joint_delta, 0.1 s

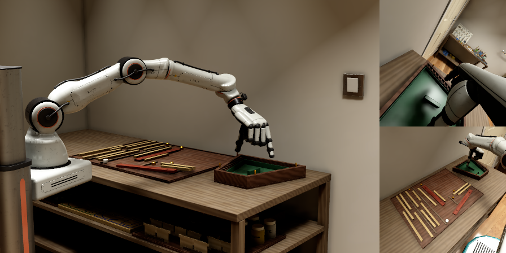R joints 36 60 46 -60 75 60, 641 -567 928, -1 -1 -100, -22 -98 1, 99, tips 21 -16 175, 21 148 176, 9 63 107, -14 57 94, -30 55 85. Torso joints 530. Base. Camera -1358 -1353 1414, 87 47 -18, 48 -88 0

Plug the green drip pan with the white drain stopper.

R500500500500500500495t500505501i500499500m500500498r500500500l500500499 B500500500
